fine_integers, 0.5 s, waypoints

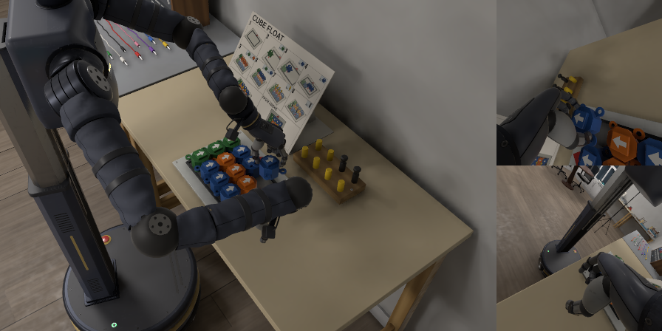R 377 -402 108, 0 0 -100, -75 66 0, 41, tips 15 8 124, 15 85 125, 6 43 74, -10 40 66, -22 39 59. L 501 -190 115, 0 0 -100, -88 47 0, 33, tips 15 -14 125, 15 -79 125, 6 -45 63, -10 -43 57, -22 -41 51. Camera 188 -1048 1089, 19 65 -74, 96 -28 0
37660,-40205,10811,12936,-28622,-17,4087,1514,832,12415,1469,8489,12532,611,4348,7411,-977,4043,6572,-2167,3881,5938,50078,-19026,11546,-16216,26875,13,3317,1530,-1392,12453,1531,-7945,12526,612,-4474,6310,-1001,-4303,5652,-2175,-4136,5136

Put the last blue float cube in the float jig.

37714,-40136,10814,12963,-28596,-6,4140,1511,843,12417,1471,8508,12533,613,4367,7387,-984,4072,6544,-2147,3874,5938,50196,-18615,9537,-16476,26721,198,1805,1610,-2211,12321,1590,-7147,12456,612,-4476,6301,-1012,-4327,5635,-2115,-4052,5200
